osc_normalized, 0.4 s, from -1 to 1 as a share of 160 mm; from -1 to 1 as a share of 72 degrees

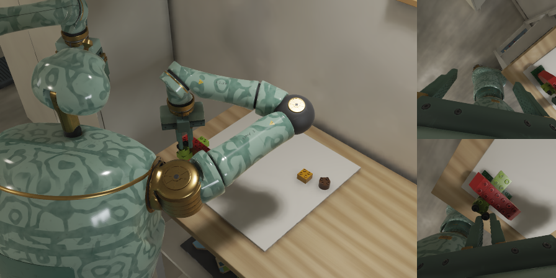R 384 -170 921, 1 -1 -100, 35 -94 1, 15. L 467 135 1036, 0 0 -100, 0 -100 0, 110. Base. Camera -535 -511 1822, 71 21 -67, 25 -97 -4

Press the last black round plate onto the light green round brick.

[-0.030, 0.019, -0.047, 0.002, -0.002, -0.008, 1.00, 0.000, 0.000, 0.000, 0.000, 0.000, 0.000, -1.00, 0.000, 0.000, 0.000]
